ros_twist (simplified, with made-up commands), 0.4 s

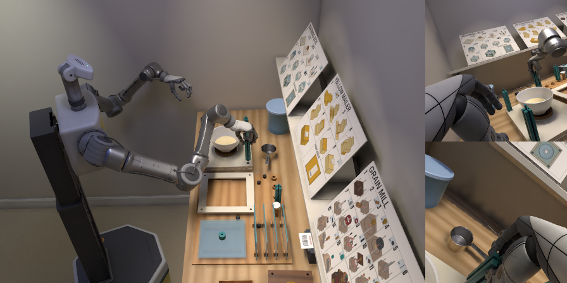R 774 -167 174, 13 -5 -99, 92 -37 14, 21, tips 15 30 134, 25 67 136, 7 68 135, -11 46 61. L 588 266 236, 19 -52 -83, -81 40 -44, 40, tips 14 -23 134, 26 -79 135, 7 -79 135, -11 -43 71. Base. Camera 139 -1575 1432, 24 74 -63, 93 -35 -6

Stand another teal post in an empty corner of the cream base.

right_twist: {linear: {x: 0.000, y: 0.004, z: -0.008}, angular: {x: 0.00, y: 0.00, z: 0.01}}
right_gripper: {position: 0.006}
right_thumb: {thumb_x: 0.000, thumb_y: 0.000, thumb_z: 0.000}
right_index: {index_x: 0.000, index_y: 0.000, index_z: 0.000}
right_middle: {middle_x: 0.000, middle_y: 0.000, middle_z: 0.000}
right_ring: {ring_x: 0.000, ring_y: 0.000, ring_z: 0.000}
left_twist: {linear: {x: 0.000, y: -0.001, z: 0.000}, angular: {x: 0.00, y: 0.00, z: 0.00}}
left_gripper: {position: 0.040}
left_thumb: {thumb_x: 0.000, thumb_y: 0.000, thumb_z: 0.000}
left_index: {index_x: 0.000, index_y: 0.000, index_z: 0.000}
left_middle: {middle_x: 0.000, middle_y: 0.000, middle_z: 0.000}
left_ring: {ring_x: 0.000, ring_y: 0.000, ring_z: 0.000}
cmd_vel: {linear: {x: 0.000, y: 0.000}, angular: {z: 0.000}}
